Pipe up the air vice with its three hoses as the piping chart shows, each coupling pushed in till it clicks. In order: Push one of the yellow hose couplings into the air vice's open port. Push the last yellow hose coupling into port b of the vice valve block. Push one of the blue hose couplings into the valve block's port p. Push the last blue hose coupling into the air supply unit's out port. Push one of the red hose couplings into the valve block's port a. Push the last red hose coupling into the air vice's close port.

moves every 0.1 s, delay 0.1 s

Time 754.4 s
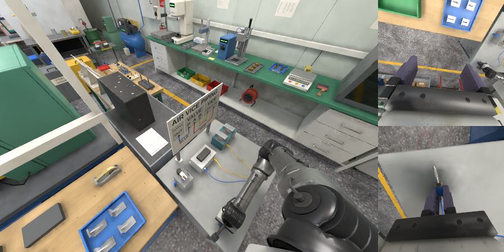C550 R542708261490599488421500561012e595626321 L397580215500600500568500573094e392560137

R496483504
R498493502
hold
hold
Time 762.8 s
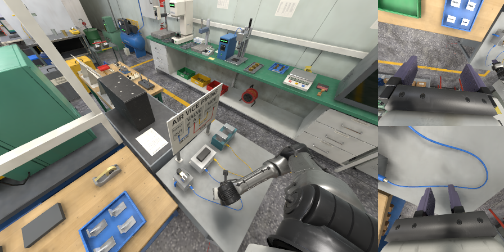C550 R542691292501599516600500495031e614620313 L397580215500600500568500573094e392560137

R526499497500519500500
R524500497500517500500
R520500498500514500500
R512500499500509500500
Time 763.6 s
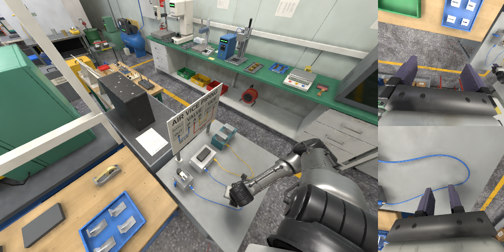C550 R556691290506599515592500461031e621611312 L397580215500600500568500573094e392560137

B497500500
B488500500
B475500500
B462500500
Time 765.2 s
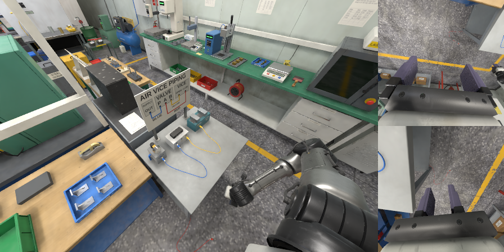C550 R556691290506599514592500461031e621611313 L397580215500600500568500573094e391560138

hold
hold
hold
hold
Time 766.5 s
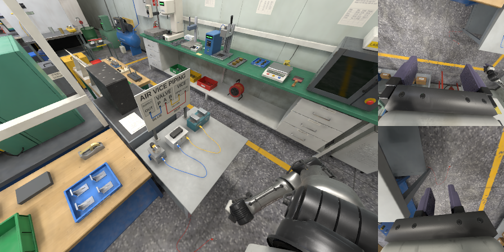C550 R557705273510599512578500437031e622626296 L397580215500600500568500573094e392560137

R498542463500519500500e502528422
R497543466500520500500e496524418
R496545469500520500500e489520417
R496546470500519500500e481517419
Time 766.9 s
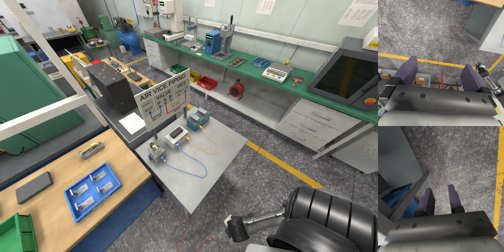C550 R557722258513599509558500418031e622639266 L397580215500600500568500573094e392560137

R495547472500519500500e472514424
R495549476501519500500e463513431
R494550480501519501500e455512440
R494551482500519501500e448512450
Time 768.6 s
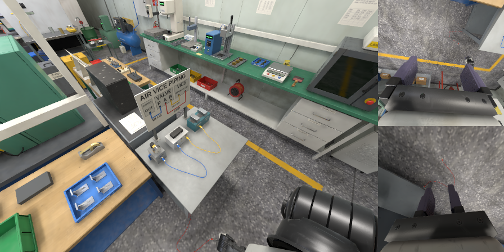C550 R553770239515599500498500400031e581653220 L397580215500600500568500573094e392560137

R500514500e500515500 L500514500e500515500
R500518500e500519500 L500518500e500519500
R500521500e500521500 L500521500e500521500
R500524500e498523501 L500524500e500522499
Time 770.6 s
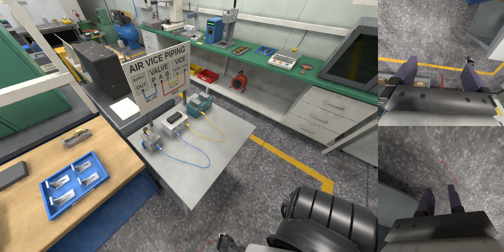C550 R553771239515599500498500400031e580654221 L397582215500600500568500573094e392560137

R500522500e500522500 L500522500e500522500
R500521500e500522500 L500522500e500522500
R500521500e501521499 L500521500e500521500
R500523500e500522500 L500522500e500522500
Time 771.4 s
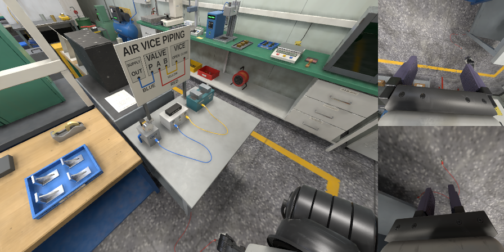C550 R553771239515599500498500400031e580654221 L397582215500600500568500573094e392560137

R500521500e501522500 L500521500e500522500
R500522500e500522500 L500522500e500522500
R500523500e499523500 L501523500e500522500
R500522500e500522500 L500522500e500522500
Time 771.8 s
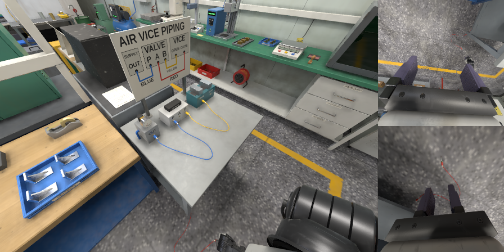C550 R553771239515599500498500400031e580654221 L397582215500600500568500573094e392560137

R500521500e500521500 L500521500e500522500
R500521500e500521500 L500521500e500521500
R500521500e500522500 L500521500e500521500
R500522500e500522500 L500522500e500522500
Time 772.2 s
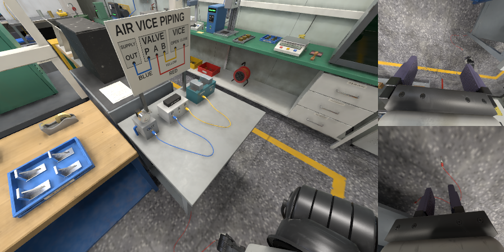C550 R553771239515599500498500400031e580654221 L397582215500600500568500573094e392560137

R500521500e501522499 L500521500e500522500
R500522500e500522500 L500522500e500522500
R500522500e500522500 L500522500e500522500
R500522500e500522500 L500522500e500522500
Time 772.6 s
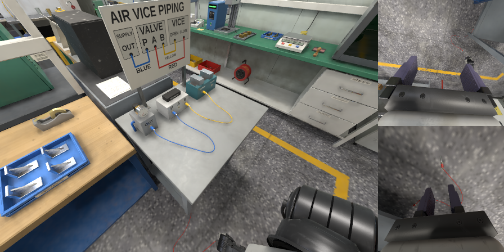C550 R553771239515599500498500400031e580654221 L397581215500600500568500573094e392560137

R500520500e502521499 L500520500e500521501
R500517500e504519497 L500517500e500520501
R500513500e504516497 L500513500e500517501
R500510500e502512498 L500510500e500512501
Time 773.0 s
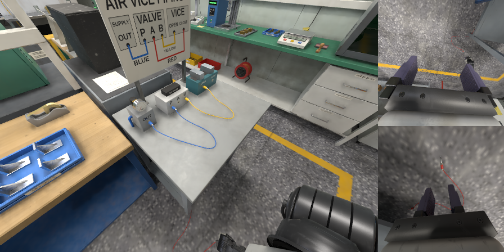C550 R553770239515599500498500400031e581653220 L397581215500600500568500573094e392560137

R501507500e500507499 L500506500e500507500
Re499503500 L500504500
hold
hold
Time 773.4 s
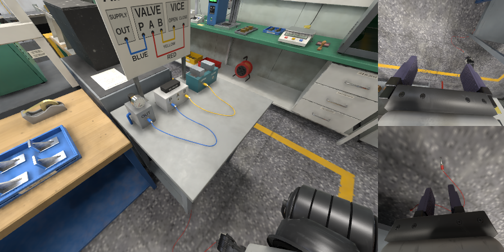C550 R553769239515599500498500400031e582653220 L397580215500600500568500573094e392560137

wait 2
R500502500 L500501500
R500506500e500506501 L500505500e500505500
R500511500e501512500 L500512500e500512500
R500517500e501518499 L500518500e500518500
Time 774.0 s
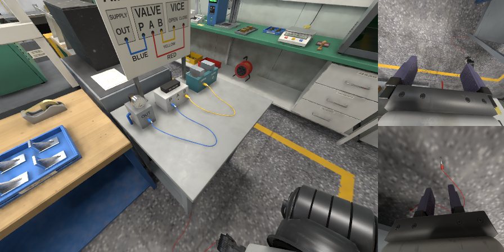C550 R553770239515599500498500400031e581653220 L397580215500600500568500573094e392560137

R501523499e498522501 L500523500e500522500
R500529500e495525504 L500528500e500524499
R499526500e497524503 L500526500e500524499
R499522501e499522501 L500523500e500522500
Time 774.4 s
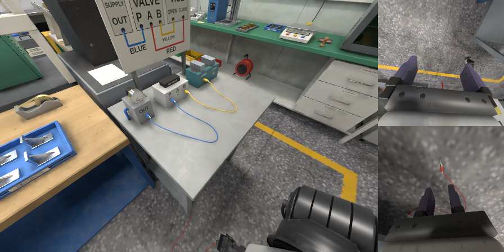C550 R553771239516599499498500400031e581654221 L397581215500600500568500573094e392560137

R500520500e500521500 L500521500e500521500
R501520500e500521500 L500520500e500520500
R500521500e500521500 L500520500e500520500
R500522500e500522500 L500521500e500521500
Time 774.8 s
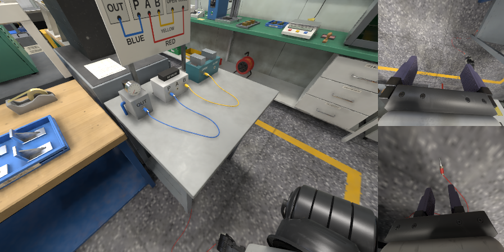C550 R553771239515599500498500400031e580654221 L397582215500600500568500573094e392560137

R499522500e500522500 L500522500e500522500
R500521500e500522499 L500522500e500522500
R500522500e500522500 L500522500e500522500
R500522500e500522500 L500522500e500522500
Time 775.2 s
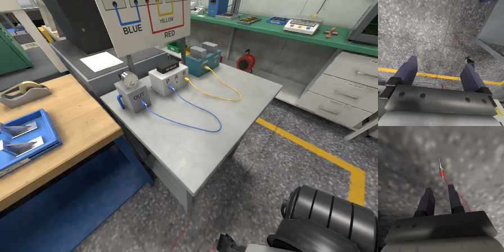C550 R553771239515599500498500400031e580654221 L397582215500600500568500573094e392560137

R500522500e500522500 L500522500e500522500
R500521500e501521499 L500521500e500522500
R500520500e502521498 L500520500e500521501
R500515500e505519496 L500515500e500519502
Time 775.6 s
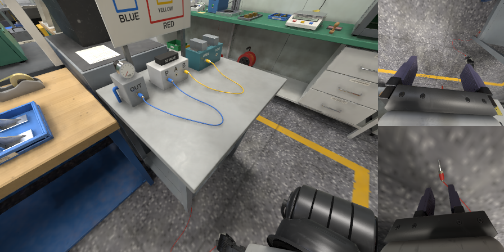C550 R553771239515599500498500400031e580654221 L397582215500600500568500573094e392560137

R500509500e504512497 L500509500e500512502
Re502504499
hold
hold
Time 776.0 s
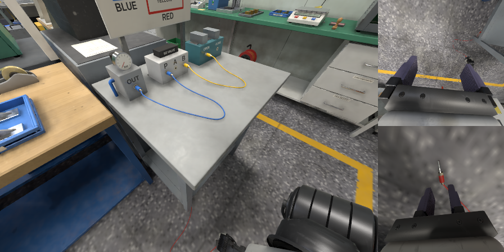C550 R553769239515599500499500400031e582653220 L397580215500600500568500573094e392559137

R500501500
hold
R501503499
R501509499500501500500
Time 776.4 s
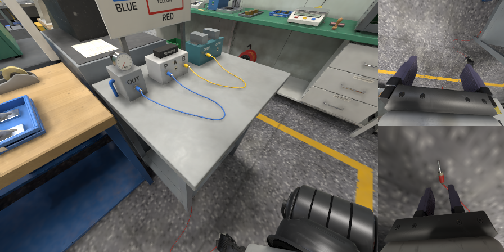C550 R553769239515599500498500400031e582653220 L397580215500600500568500573094e392560137

R501517499
R501525500501502499500
R501527500
R500524499500501500500e471510519
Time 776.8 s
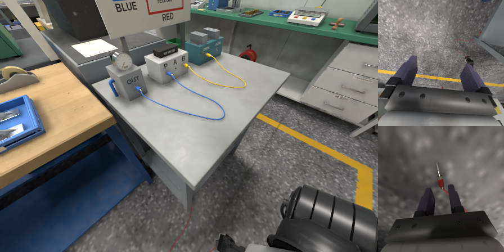C550 R554776239516599500497500400031e576656224 L397580215500600500568500573094e392560137

R500518499
R500512498
R501507500
R501503500
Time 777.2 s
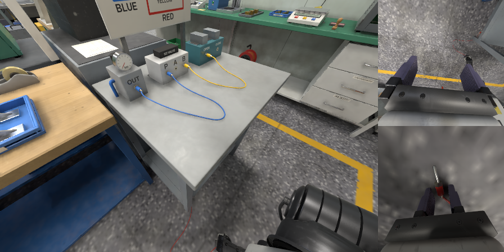C550 R554784239516599500496500400031e567659231 L397580215500600500568500573094e392560137

R502502499
hold
hold
hold
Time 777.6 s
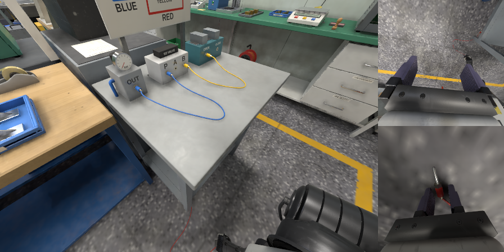C550 R554784239516599500496500400031e566660232 L397580215500600500568500573094e392560137

hold
R500500500500500500469
hold
hold
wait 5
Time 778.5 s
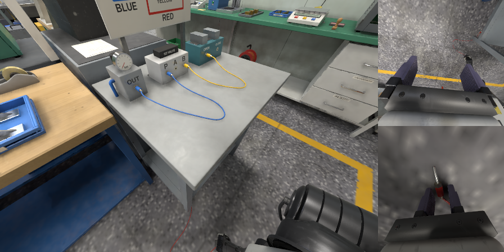C550 R554784239516599500496500400026e566660232 L397580215500600500568500573094e392560137

hold
hold
R500500500
hold
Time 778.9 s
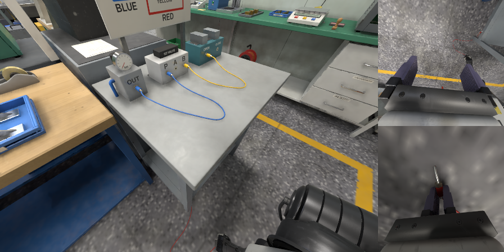C550 R554784239516599500496500400012e566660232 L397580215500600500568500573094e392560137

hold
R500492500
R500483501
R501473503
R501468505
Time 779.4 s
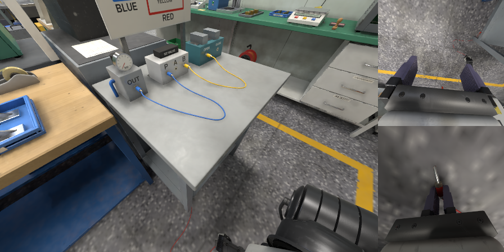C550 R553781239516599500496500400012e570658227 L397580215500600500568500573094e392560137

R500467507
R499472508
R498483506
hold
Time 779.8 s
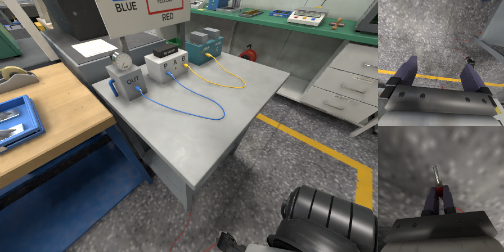C550 R554768242516599500496500400012e580652217 L397580215500600500568500573094e392560137

hold
R500500500
hold
hold
R500498500e503499503 L500498500
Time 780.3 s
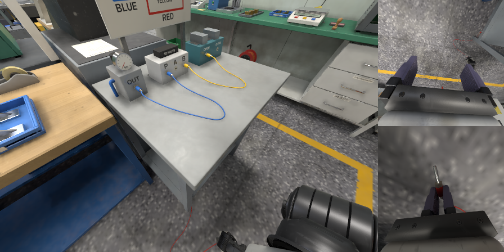C550 R553767242516599500496500400012e581652216 L397580215500600500568500573094e392560137

R500496500e503496503 L500495500
R500492500e501492502 L500491500e500492500
R500489500e500488500 L500489500e500488500
R500485500e500485500 L500485500e500485500
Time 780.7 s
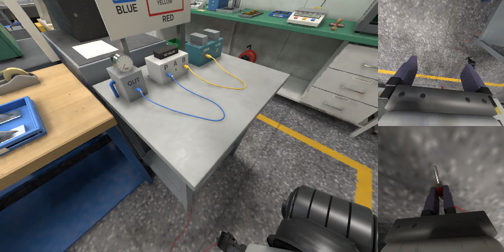C550 R554767242516599500496500400012e581652217 L397580215500600500568500573094e392560137

R500482500e500482500 L500482500e500482500
R500478500e500479500 L500479500e500479500
R500476500e501477499 L500476500e500477500
R500473500e502476497 L500473500e500476501
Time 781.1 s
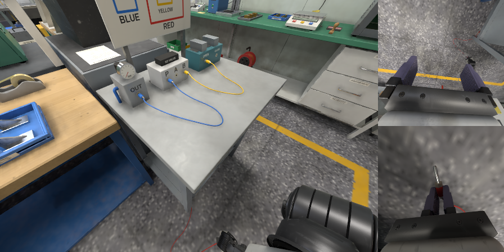C550 R554766242516599500496500400012e581652217 L397580215500600500568500573094e392560137

R500473500e502476497 L500473500e500476501
R500476500e500477499 L500476500e500477501
R500478500e499478500 L500478500e500478500
R500479500e500478500 L500479500e500478500
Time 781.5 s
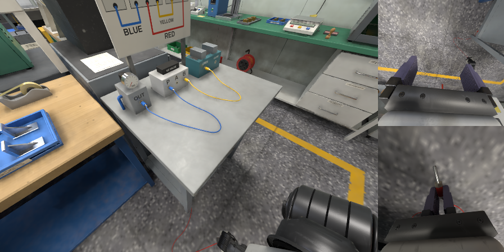C550 R554765242516599500496500400012e582651216 L397578215500600500568500573094e392559138

R500478500e500478500 L500478500e500478500
R500478500e500478500 L500478500e500478500
R500479500e500479501 L500479500e500478500
R500478500e500479500 L500479500e500479500
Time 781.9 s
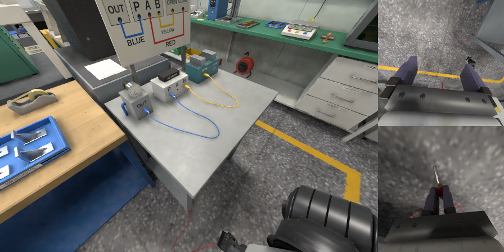C550 R554765242516599500496500400012e582651216 L397578215500600500568500573094e392559138

R500479501e500479500 L500479500e500479500
R500479500e500479500 L500479500e500479500
R500480500e499479501 L500480500e500479500
R500478500e500478500 L500478500e500478500
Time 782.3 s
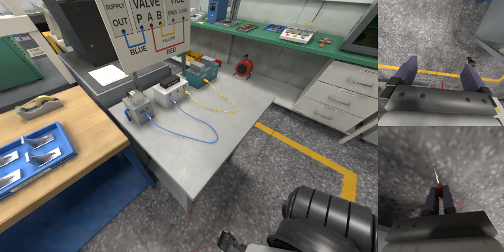C550 R553765242516599500496500400012e582651216 L397578215500600500568500573094e392559138

R500478500e500478500 L500478500e500478500
R500478500e500478500 L500478500e500478500
R500478500e500478500 L500478500e500478500
R500478500e500478500 L500478500e500478500
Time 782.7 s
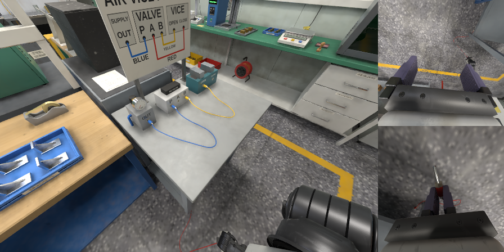C550 R554765242516599500496500400012e582651216 L397578215500600500568500573094e392559138

R500478500e500478500 L500478500e500478500
R500479500e500478501 L500479500e500478500
R500478500e500478500 L500477500e500478500
R500478500e500478500 L500478500e500478500
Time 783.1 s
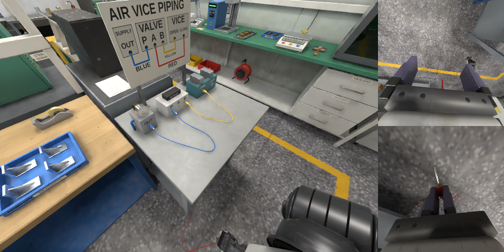C550 R554765242516599500496500400012e582651216 L397578215500600500568500573094e392559138

R500478500e500478500 L500479500e500478500
R500478500e500478500 L500479500e500478500
R500479500e500478500 L500479500e500479500
R500478500e500478500 L500478500e500478500
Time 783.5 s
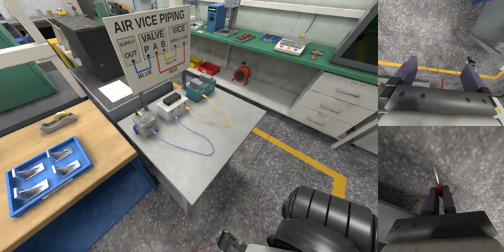C550 R553765242516599500496500400012e582651216 L397578215500600500568500573094e392559138

R500478500e500478500 L500478500e500478500
R500477500e500478499 L500477500e500478500
R500478500e500478500 L500478500e500478501
R500479500e500478501 L500479500e500478500
